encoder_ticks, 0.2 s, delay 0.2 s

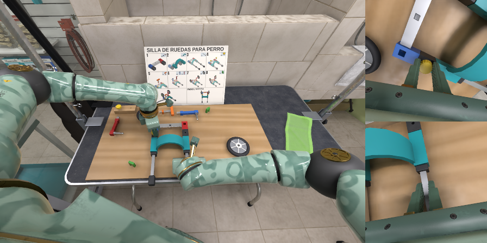R joints 74 -3 -116 95 50 -82 -59, 389 112 29, 51 24 -83, 42 -91 -1, 11. L joints 81 53 -102 99 98 -78 -159, 455 293 55, 1 -1 -100, -77 -63 0, 24. Torso joints 347. Base. Head 22 50. Camera 134 29 598, 59 24 -77, 38 -93 0
2888,2010,726,3129,2621,1111,1377,11,2964,2654,884,3170,3162,1157,236,24,347,0,0,2048,2299,2619

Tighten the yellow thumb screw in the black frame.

2887,2010,727,3127,2623,1107,1381,0,2963,2654,884,3168,3162,1158,235,39,347,0,0,2048,2297,2619
